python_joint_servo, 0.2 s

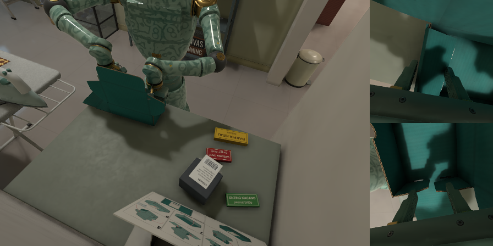R joints 104 25 -103 93 118 -87 3, 523 -81 869, 2 8 -100, 100 -1 2, 54. L joints 75 25 -70 91 101 -118 93, 547 119 831, 10 1 -99, -10 -99 -2, 52. Torso joints 250. Base. Camera 1139 348 1532, -61 -8 -79, -22 97 6
right.servo_j([1.813, 0.440, -1.791, 1.629, 2.058, -1.525, 0.058])
right.gripper.move(0.054)
left.servo_j([1.316, 0.444, -1.215, 1.595, 1.762, -2.064, 1.630])
left.gripper.move(0.052)
torso.move(0.250)
base.move(0.000, 0.000, 0.000)

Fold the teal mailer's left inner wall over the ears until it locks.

right.servo_j([1.792, 0.433, -1.796, 1.608, 2.052, -1.518, 0.042])
right.gripper.move(0.055)
left.servo_j([1.265, 0.458, -1.225, 1.659, 1.583, -2.023, 1.650])
left.gripper.move(0.047)
